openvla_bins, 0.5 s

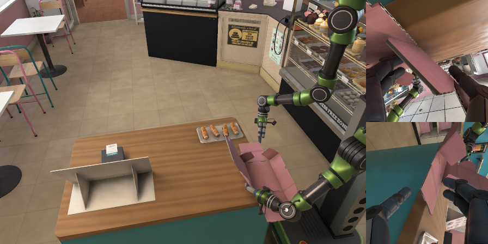R 466 97 1629, -22 85 -47, -13 -51 -85, 54, tips 0 -36 145, 12 35 146, -12 35 147. L 355 320 1322, -7 -11 99, -95 -31 -10, 75, tips 0 47 146, 12 -46 146, -12 -45 147. Base. Camera 1123, -4 -79 -62

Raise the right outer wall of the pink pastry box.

117 150 100 128 128 128 110 128 128 128 128 128 128 128 128 128 128 128 128 128 128 128 165 128 128 128 128 128 128 128 128 128 128 128 128
